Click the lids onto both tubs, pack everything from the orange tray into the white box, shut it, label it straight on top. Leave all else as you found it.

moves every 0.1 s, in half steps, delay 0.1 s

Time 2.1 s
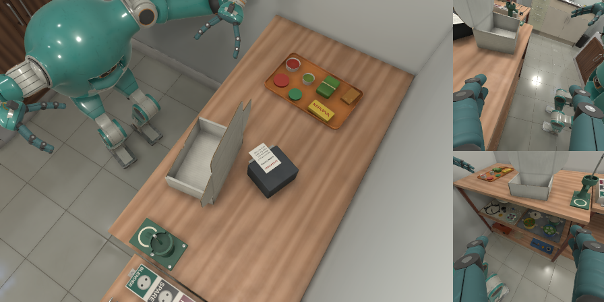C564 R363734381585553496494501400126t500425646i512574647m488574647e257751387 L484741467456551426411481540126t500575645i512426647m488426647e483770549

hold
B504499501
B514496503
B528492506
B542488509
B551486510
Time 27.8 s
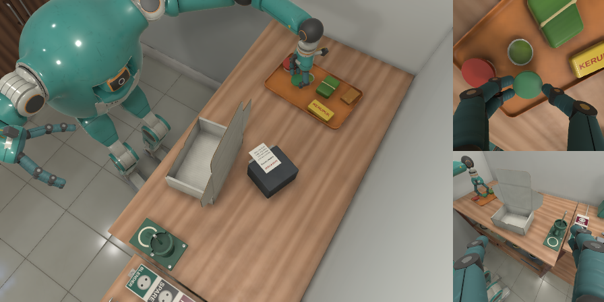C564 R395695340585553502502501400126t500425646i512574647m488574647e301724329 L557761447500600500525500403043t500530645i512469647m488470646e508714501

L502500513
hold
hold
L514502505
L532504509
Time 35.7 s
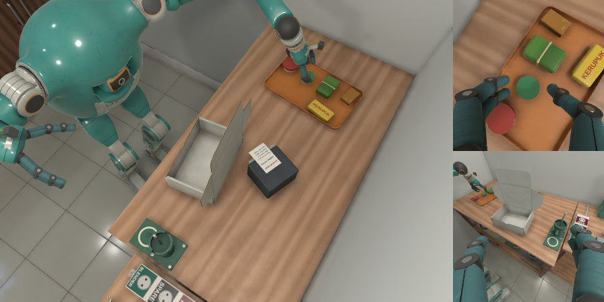C564 R395695340585553502502501400126t500425646i512574647m488574647e301724329 L567760454545589502488508401059t500539646i512462647m488462647e503707517

L503540503
L500526503
L500512500
hold
hold
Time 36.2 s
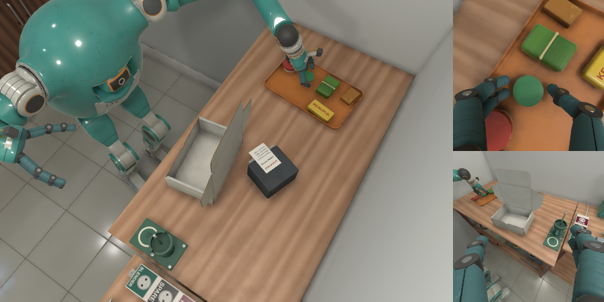C564 R395695340585553502502501400126t500425646i512574647m488574647e301724329 L567768454545589502488508401059t500539646i512462647m488462647e503710517

hold
Lt500491500i500509500m500508500
Lt500498500i500502500m500501500
Lt500495499i500504499m500504499
Lt500495500i500506500m500505500
Lt500495500i500505500m500505500
Lt500495500i500505500m500505500
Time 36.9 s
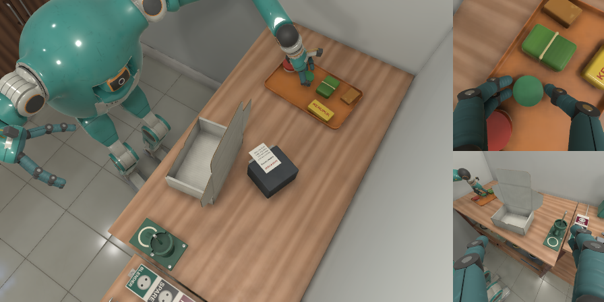C564 R395695340585553502502501400126t500425646i512574647m488574647e301724329 L567768454545589502488508401049t500533645i512467646m488467646e503710517

Lt500499500i500501500m500501500
Lt500496499i500502499m500504499
Lt500494498i500504499m500506499
Li500503499
Lt500493499i500503500m500507499
Lt500494499i500502500
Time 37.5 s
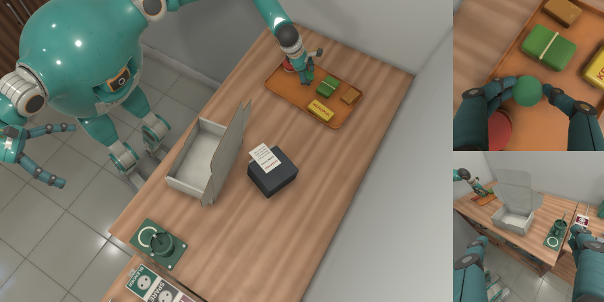C564 R395695340585553502502501400126t500425646i512574647m488574647e301724329 L567767454545589502488508401041t500530645i512474646m488468647e503710517

hold
Lm500508499
hold
L500490500
L500472500
L494446498
L483422493500502500500
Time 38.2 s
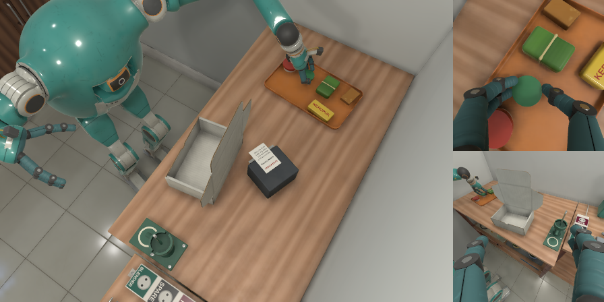C564 R395695340585553502502501400126t500425646i512574647m488574647e301724329 L567765454545589502488508401040t500529645i512476646m488468647e503709517

L459426483500506500500
L430454467500510500500
L411476459500512500500
L405484453500512500500
L406484452500512500500
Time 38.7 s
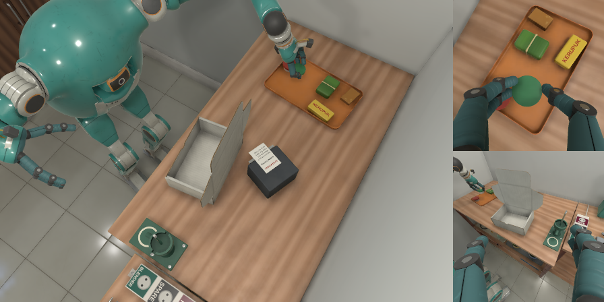C564 R395695340585553502502501400126t500425646i512574647m488574647e301724329 L553750448546589499481509402040t500529645i512476646m488468647e502703518

L408484450500512500500
L409482446499512501500
L411482443499510501500
L413482442499510501500
L415482439501512501500e524510428
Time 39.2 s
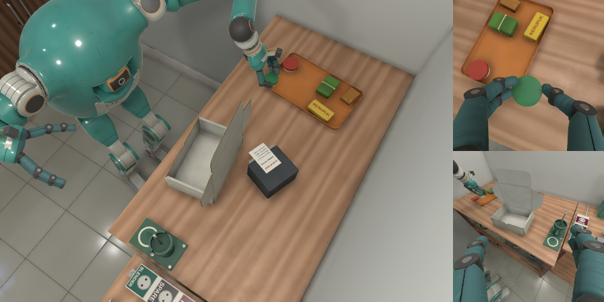C564 R395695340585553502502501400126t500425646i512574647m488574647e301723329 L528746434546589494471508405040t500529645i512476646m488468647e505706511

L417482434501512501500e522490418
L418484430500512500500e517472414
L421488430499512501500e510466410
L422486428499512501500e504460408
L425492425501512501500i500501500m500509498e500456406
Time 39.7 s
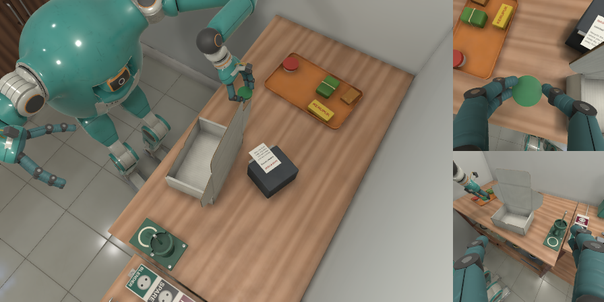C564 R395695340585553502502501400126t500425646i512574647m488574647e301723329 L506741416545589489461509408040t500529645i512476646m488468647e510703489

L427494422501512501500e490446403
L431500421499512501500e483456405
L433504419499512501500e477464405
L437510420499512501500e474478408
L444512424499510501500
